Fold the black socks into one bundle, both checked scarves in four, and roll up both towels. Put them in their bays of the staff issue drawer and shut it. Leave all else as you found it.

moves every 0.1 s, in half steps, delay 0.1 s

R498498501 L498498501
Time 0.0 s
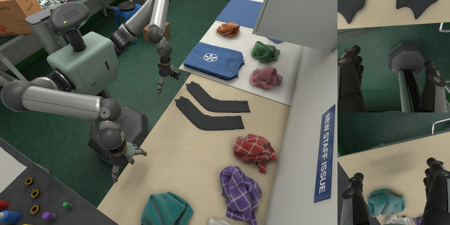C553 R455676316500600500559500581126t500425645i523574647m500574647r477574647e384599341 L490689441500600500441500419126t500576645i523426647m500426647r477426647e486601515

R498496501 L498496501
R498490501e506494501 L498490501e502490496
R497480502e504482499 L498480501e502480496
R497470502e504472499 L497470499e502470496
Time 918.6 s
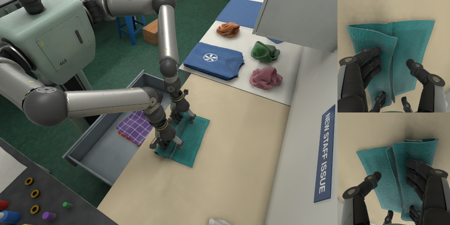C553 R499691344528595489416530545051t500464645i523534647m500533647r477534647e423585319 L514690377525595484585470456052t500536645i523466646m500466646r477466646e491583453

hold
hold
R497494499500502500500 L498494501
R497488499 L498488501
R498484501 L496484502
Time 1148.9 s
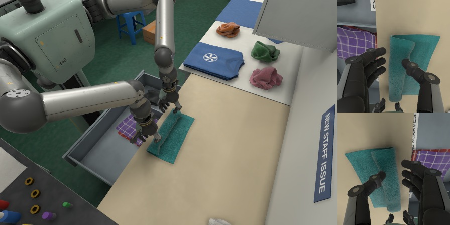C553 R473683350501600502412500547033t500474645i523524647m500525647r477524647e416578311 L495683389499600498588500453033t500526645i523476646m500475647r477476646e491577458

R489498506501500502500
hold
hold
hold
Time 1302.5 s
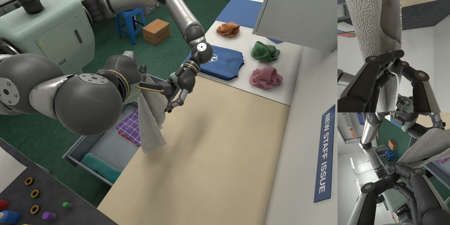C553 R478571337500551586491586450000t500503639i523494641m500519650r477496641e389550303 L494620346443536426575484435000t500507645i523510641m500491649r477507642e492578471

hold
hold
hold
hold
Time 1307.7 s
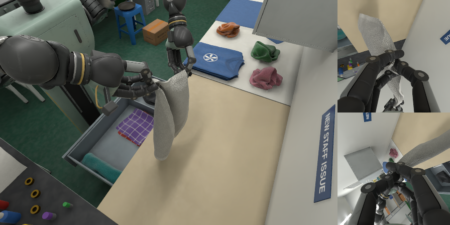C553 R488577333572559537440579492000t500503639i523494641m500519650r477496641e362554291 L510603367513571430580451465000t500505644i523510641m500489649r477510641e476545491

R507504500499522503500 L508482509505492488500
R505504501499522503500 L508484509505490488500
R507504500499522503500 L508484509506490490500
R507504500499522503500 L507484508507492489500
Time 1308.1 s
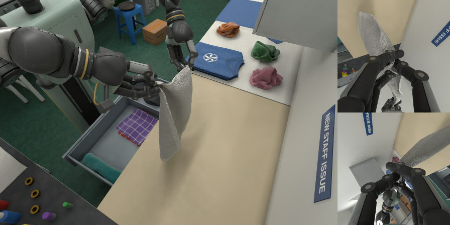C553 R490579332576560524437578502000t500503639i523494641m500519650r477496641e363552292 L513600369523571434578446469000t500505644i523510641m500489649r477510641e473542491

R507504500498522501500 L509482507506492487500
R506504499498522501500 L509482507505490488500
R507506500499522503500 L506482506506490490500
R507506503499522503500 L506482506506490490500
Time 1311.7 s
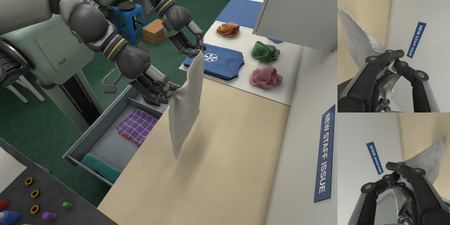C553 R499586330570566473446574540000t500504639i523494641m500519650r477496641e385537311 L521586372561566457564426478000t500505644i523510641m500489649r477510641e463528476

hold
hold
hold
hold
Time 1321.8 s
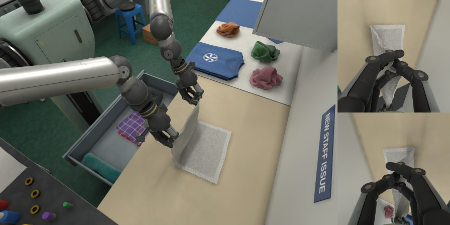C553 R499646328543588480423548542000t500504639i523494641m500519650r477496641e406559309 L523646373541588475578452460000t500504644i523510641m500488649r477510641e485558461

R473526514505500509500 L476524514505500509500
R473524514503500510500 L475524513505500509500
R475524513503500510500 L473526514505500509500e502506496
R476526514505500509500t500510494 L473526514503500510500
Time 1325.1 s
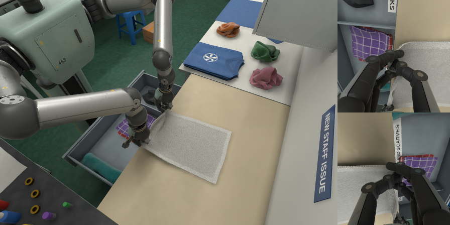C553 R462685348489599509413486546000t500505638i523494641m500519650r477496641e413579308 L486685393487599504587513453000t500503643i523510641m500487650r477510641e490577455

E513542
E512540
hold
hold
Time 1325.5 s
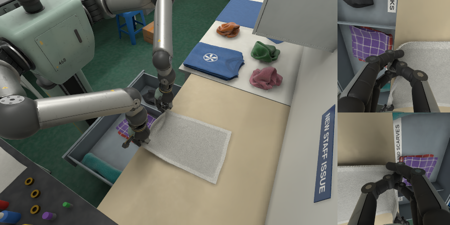C553 R462685348489599509413486546000t500505638i523494641m500519650r477496641e413579308 L486685393487599504587513453000t500503643i523510641m500487650r477510641e490577455

hold
hold
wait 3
R502502499503500505500 L503500501504500507500
R506506499507500512500 L506502499507500512500
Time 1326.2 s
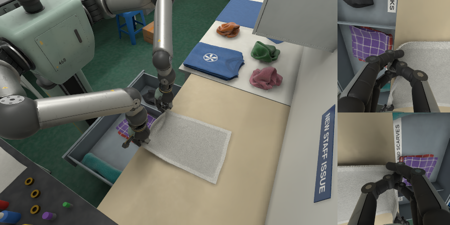C553 R462685348489599509413486546000t500505638i523494641m500519650r477496641e413579308 L486685393487599504587513453000t500503643i523510641m500487650r477510641e490577456

R508508498508498516500 L510504497508500516500
R508506498508498516500 L510504497508500516500
R509506495507500514500 L510504497507500514500
R507506496507500512500 L508504498507500512500
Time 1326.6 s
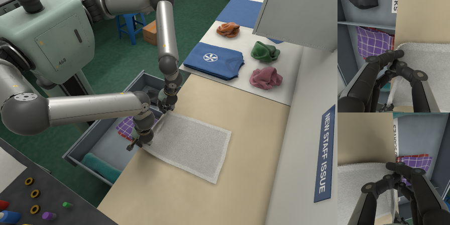C553 R464687347478597514414474545000t500505638i523494641m500519650r477496641e417582312 L488686393476597510585525454000t500502643i523510641m500487650r477510641e489579450

R508506498506500511500 L510504497506500511500
R510506497504500507500 L512504496504500507500
R511506494502500504500 L512504496502500504500
R511506494502500504500 L512506496502500504500
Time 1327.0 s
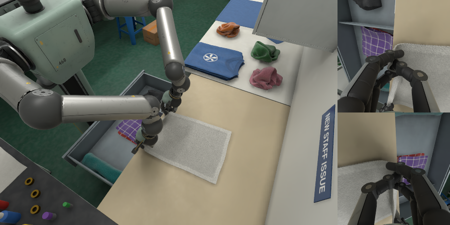C553 R467688346471594518417466543000t500505638i523494641m500519650r477496641e422584318 L491687392469594514583534455000t500502643i523510641m500487650r477510641e488581443

R512506496502500504500 L512506496502500504500
R512506496502500504500 L512504496502500504500
R509508495502500504500 L512506496502500504500
R509508495502500504500 L512506496
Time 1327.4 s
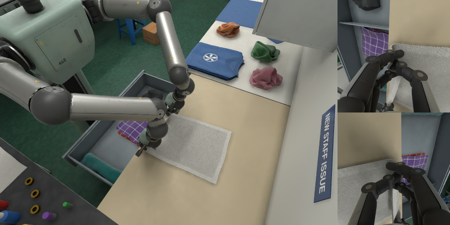C553 R470690345468593520418463543000t500505638i523494641m500519650r477496641e425587322 L494689391466593515582537456000t500502643i523510641m500487650r477510641e486584439

R509506495 L509506495
R507504496 L508506498
R505504497499500498500 L506506499
R507506496498500496500 L508506498499500498500
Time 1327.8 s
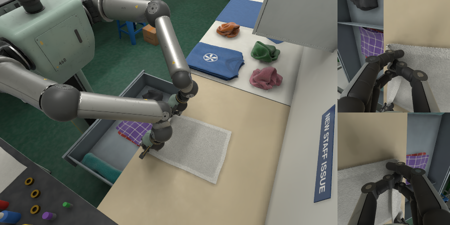C553 R472692344467592520418461542000t500505638i523494641m500519650r477496641e428589326 L497690390465592516581538456000t500502643i523510641m500487650r477510641e485586435

R507506496 L508506498
R505506497 L508506498499500498500
R506506499499500498500 L505508497
R506506499 L504508498499500498500
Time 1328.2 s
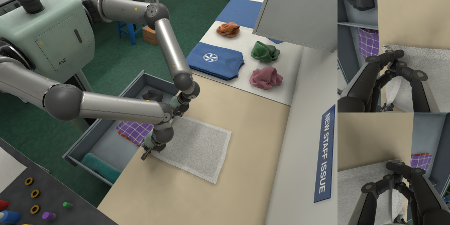C553 R474693343468593520418463543000t500505638i523494641m500519650r477496641e429590328 L499692389466593515581537456000t500502643i523510641m500487650r477510641e484587433

R505506497499500498500 L504508500498500496500
R503504496 L506506499
R500502500499500498500
R498500501 L498500501
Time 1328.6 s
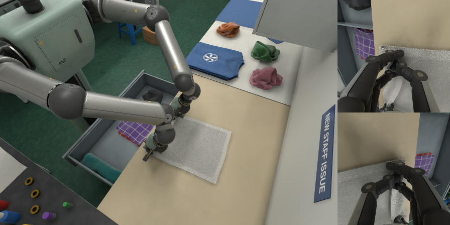C553 R476695342469593519417464543000t500505638i523494641m500519650r477496641e429592329 L501694388467593514582536455000t500502643i523510641m500487650r477510641e484589433

hold
hold
R500496500
R503496496499500498500 L497498504499500498500
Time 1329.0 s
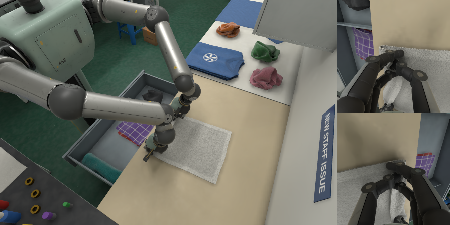C553 R476695342470593519417464543000t500505638i523494641m500519650r477496641e429592329 L501694388467593515582536455000t500502643i523510641m500487650r477510641e484589432

R504496495498500496500
R504496495498500496500 L496498502499500498500
R504496495498500496500
R504498495 L496498502499500498500
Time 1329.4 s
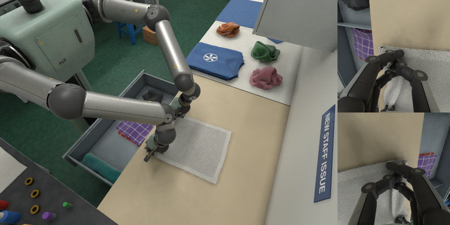C553 R478695341471594518416466543000t500505638i523494641m500519650r477496641e429591329 L501694388468594514582535455000t500502643i523510641m500487650r477510641e484589433

R504498495498502496500
R505498497
R504498495498500496500
R504500495 L497498504
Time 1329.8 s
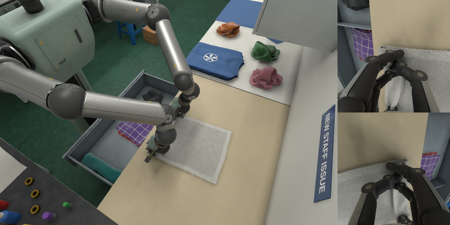C553 R480694340474595517416469544000t500505638i523494641m500519650r477496641e429591329 L501694388469594514583534455000t500502643i523510641m500487650r477510641e485588434

R504500495498500496500 L497500504
R505502497 L496500502
hold
L496498502
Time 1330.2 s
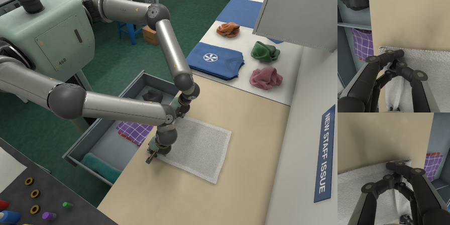C553 R482695339475596516415471544000t500505638i523494641m500519650r477496641e430592330 L501695388469594514583534455000t500502643i523510641m500487650r477510641e485588434

hold
hold
R497498499498500496500t500507496i500501501m500476491r500500501 L498498501498500496500t500484490i500499500m500524490r500500501
R497498499497500495500t500505498i500502502m500477492r500502502 L498498501497500490500t500486492i500498501m500522491r500499501
R498498501495500491500t500501500i500505503m500480493r500504502 L499498503494500485500t500491495i500494503m500518493r500495503
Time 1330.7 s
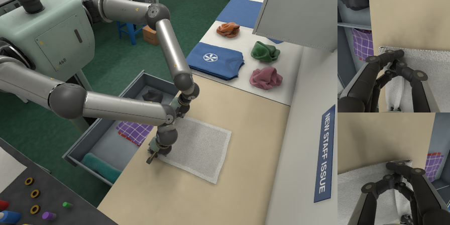C553 R482695339476596516415472544000t500505638i523494641m500519650r477496641e429592329 L500695388470594513583533455000t500502643i523510641m500487650r477510641e485588435

R496498502493500486500t500492504i500509504m500484495r500508503 L498498501491500482500t500498499i500490505m500513495r500490504
R498496501491500482500t500484506i500514504m500491496r500512504 L496498502491500482500t500507502i500484505m500506497r500484505
R497496499492500484500t500486506i500509503m500487495r500508503 L498498501491500482500t500504502i500490503m500509496r500489503
R498498501493500486500t500483506i500509502m500490495r500511503 L500498500491500482500t500508502i500491502m500507495r500491502
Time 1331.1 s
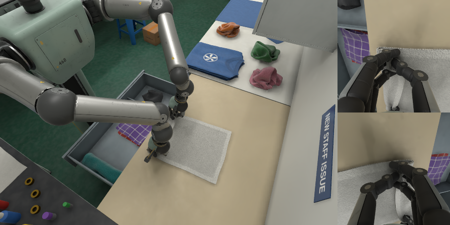C553 R482695339485598511413482546000t500500640i523502645m500518650r477503644e425589322 L501695388481598508586520453000t500504643i523501645m500487650r477501645e488585443

R500498500493500486500t500488504i500504501m500491496 L498500501490500485500t500505501i500497500m500508495r500497500
R500498500493502486500t500487502i500506500m500496496r500511501 L498500501490498485500t500508501i500494500m500504495r500495500
R500498500492502484500t500492501i500502500m500496497r500507501 L500498500492498484500t500504500i500498500m500504496r500498500
R500498500492500484500t500494500i500504500m500501499r500509501 L500498500492500484500t500506500i500495501m500500498r500495501
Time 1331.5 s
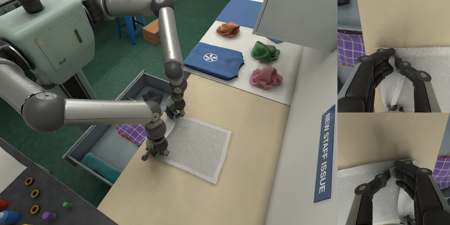C553 R482695338496600505412494547008t500484646i523511647m500510646r477512647e421587316 L501695388493600501588506453003t500512645i523493646m500491646r477493646e490583450

R499498498493500486500t500501499m500503500e490492489 L500498500493500486500r500497500
R502498499493500488500t500501498i500505500m500506500r500507500 L502498499493500488500t500505499i500494500m500494500r500494500e500496504
R502498499494500489500t500502499i500503500m500506501 L502498499494500489500t500500499i500497500m500495502r500497500
R502498499495500491500t500499499i500504500m500507502r500505500 L502498499495500491500t500502500i500495500m500492502r500495500
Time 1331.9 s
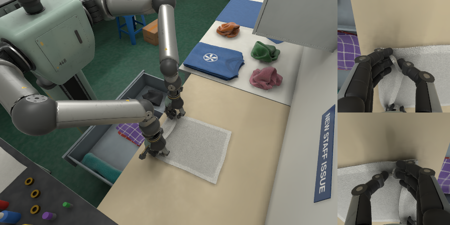C553 R483695338506600499412506547014t500480646i523514647m500512645r477519647e418585313 L502695388504600495588494453009t500517645i523489647m500491644r477488647e491582454

R502500499495500491500i500503500 L502502499495500491500t500501500m500495502
R502498499494500489500t500497500i500504500m500505501r500504500 L502500499494500489500t500504500i500494500m500493501r500494500
R502498499494500489500r500502500 L500498500494500489500t500501500i500498500m500498501r500498500
R502498499494500489500t500496500i500504500m500506500r500503499 L502498499494500489500t500504500i500495500m500495500r500495500
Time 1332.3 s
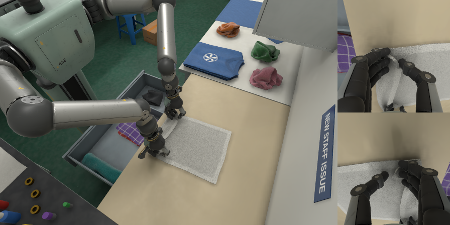C553 R484695338513599496413514547021t500480645i523519647m500518646r477524647e417584311 L503695387511599491587486454017t500519645i523484647m500484646r477483647e491582456

R501500497494500489500t500498500i500502500r500501500 L502498499495500491500t500502500i500498500r500497500
R501500497495500491500t500495500i500504500m500507500r500503500 L504498498495500491500t500505500i500495500m500493500r500494500
R504498498496500493500 L504498498496500493500t500506500i500495500m500491500r500493500e503512505
Rt500497500i500503500m500505501 L500500500497500495500t500505500i500495500m500492500r500493500
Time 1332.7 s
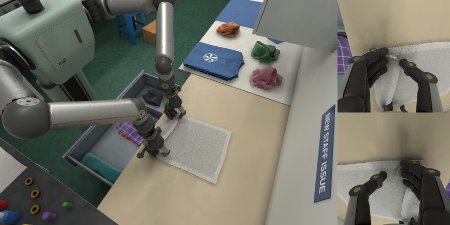C553 R485695337520598492414522546029t500476645i523522647m500523646r477526647e416584310 L504694387518598487586478454025t500522645i523480647m500479646r477479647e491581457

R498500501499500498500
Rr500499500 L498500501r500496500
Lm500496501
Rm500502501r500498500 Lm500497501
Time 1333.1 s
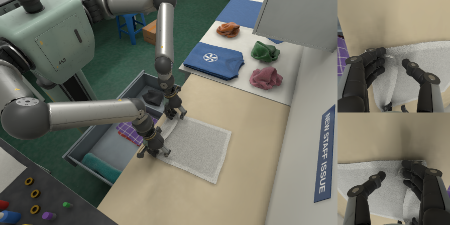C553 R485695337522597491414524546035t500474645i523525647m500526646r477528647e416584310 L504694386520597486586476455035t500526645i523475647m500474646r477474646e492583459

R498494501501500502500r500498500 L498494501502500504500r500498501
R500490500503500505500m500500501 L498488501503500505500m500498501r500499501
R500486500504500507500m500499500r500498500 L498486501504500507500t500499500i500501500m500499501
R498484501504500507500 L498486501504500507500t500495499i500503500m500502500r500502500
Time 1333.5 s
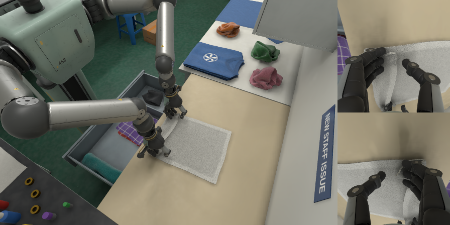C553 R485694337520598493414521546035t500474645i523525647m500526647r477526647e416583310 L504693387518598488586479454037t500527645i523475647m500472647r477472647e492582458

R498484501503500505500 L499484498504500507500t500499500i500501500m500503500r500503500
R500484500503500505500m500499500 L499484498504500507500t500501500i500499500m500503500
R500484500504500507500 L500484500504500507500
R498486501504500507500 L500484500503500505500t500501500i500499500m500502500r500501500
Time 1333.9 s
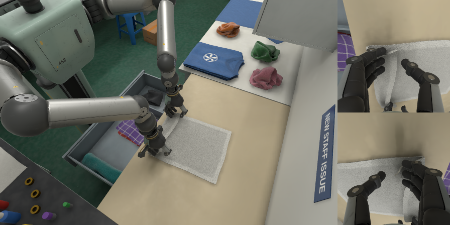C553 R486690337515599495413516547034t500474645i523525647m500525647r477525647e416582311 L504690386512599491587485454033t500525645i523476647m500474647r477475647e491580457

R498486501504500507500t500501500i500499500m500499500 L500484500503500505500r500501500
R498486501504500507500 L496486500504500507500
R490490507503500505500 L488490502504500507500
R482494516503500505500 L481494503505500504500
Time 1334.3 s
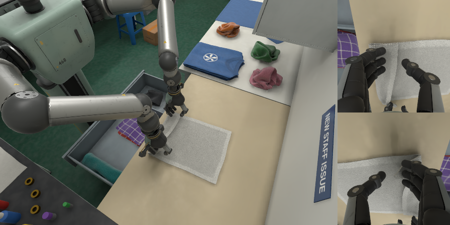C553 R485688337510599498412510547032t500474645i523524647m500524647r477524647e417581312 L504687386507599493588490454032t500526645i523475647m500476647r477476647e491579457

R479496520503500505500 L475498504504500503500
R480498522502500504500 L475498504502500504500
R480498522502500504500 L476498506503500505500
R479498520503500505500 L476498506503500505500
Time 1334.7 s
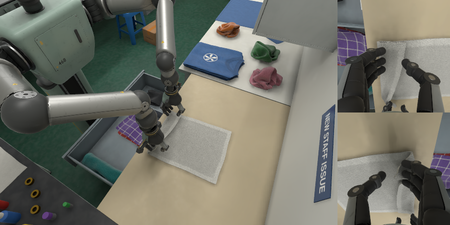C553 R481688341507600500412506547032t500474645i523524647m500524647r477524647e417580312 L499687387504600495588494453032t500526645i523475647m500476647r477476647e491579456

R481498519503500505500 L475498504503500505500
R479498520503500505500 L475496504502500504500
R479496520 L475496504502500504500
R481496519502500504500 L476498506503500505500
